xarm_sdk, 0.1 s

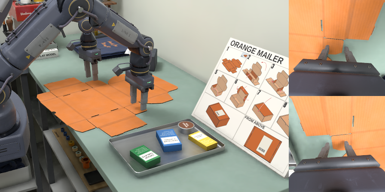R 549 -169 33, -1 7 -100, -16 98 7, 50. L 494 165 33, 1 -6 -100, -16 98 -6, 50. Base. Camera 4 -1289 625, 41 81 -41, 89 -45 0
right.set_servo_cartesian([549.1, -168.8, 33.0, 176.0, -0.1, -170.7])
right.set_gripper_position(386)
left.set_servo_cartesian([493.7, 164.8, 32.7, -176.4, -0.1, -170.6])
left.set_gripper_position(389)
base.move(0.0, 0.0, 0.0)

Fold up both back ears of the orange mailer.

right.set_servo_cartesian([548.2, -167.9, 13.2, 176.0, 0.0, -170.7])
left.set_servo_cartesian([492.8, 165.7, 12.9, -176.4, 0.0, -170.5])
base.move(-0.2, -0.2, 0.0)
